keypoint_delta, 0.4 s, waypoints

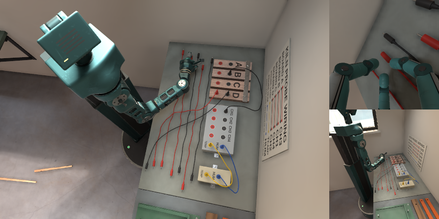R -13 1200 747, 15 65 75, -12 76 -64, 23, tips 0 -20 152, 18 10 153, -17 10 153. Base. Camera 1247, -13 93 34, 99 14 0

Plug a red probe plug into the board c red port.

R509512520491498502493498502t500500500i499500500m501500500 B500500500
